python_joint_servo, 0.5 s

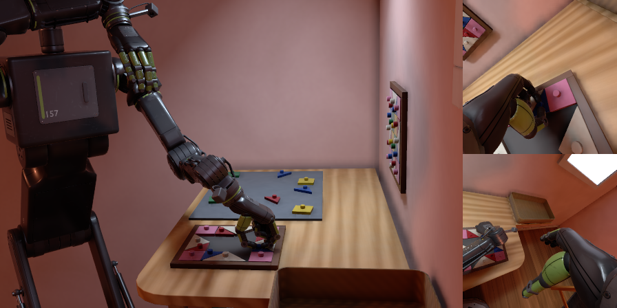R joints 118 6 -81 97 -98 99 -90, 419 75 1198, 0 0 -100, 100 0 0, 96, tips 15 -12 123, 21 106 124, 4 106 125, -13 107 122, -28 104 102. L joints 35 11 -24 72 -13 -90 71, 583 267 793, -1 0 -100, -55 -83 0, 3, tips 17 -33 107, 18 -57 108, 7 -45 63, -10 -43 56, -22 -42 50. Torso joints 439. Base. Camera 1556 -439 1311, -81 54 -23, 56 83 -6
right.servo_j([2.054, 0.098, -1.420, 1.686, -1.719, 1.722, -1.578])
right.gripper.move(0.096)
right.move_thumb(0.015, -0.012, 0.123)
right.move_index(0.021, 0.106, 0.124)
right.move_middle(0.004, 0.106, 0.125)
right.move_ring(-0.013, 0.107, 0.122)
right.move_little(-0.028, 0.104, 0.102)
left.servo_j([0.610, 0.195, -0.413, 1.257, -0.232, -1.576, 1.247])
left.gripper.move(0.003)
left.move_thumb(0.017, -0.033, 0.107)
left.move_index(0.018, -0.057, 0.108)
left.move_middle(0.007, -0.045, 0.063)
left.move_ring(-0.010, -0.043, 0.056)
left.move_little(-0.022, -0.042, 0.050)
torso.move(0.439)
base.move(0.000, 0.000, 0.000)

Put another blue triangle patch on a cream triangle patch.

right.servo_j([2.053, 0.097, -1.421, 1.684, -1.719, 1.721, -1.579])
left.servo_j([0.611, 0.195, -0.412, 1.253, -0.231, -1.574, 1.247])
left.gripper.move(0.006)
left.move_thumb(0.018, -0.030, 0.107)
left.move_index(0.018, -0.060, 0.108)
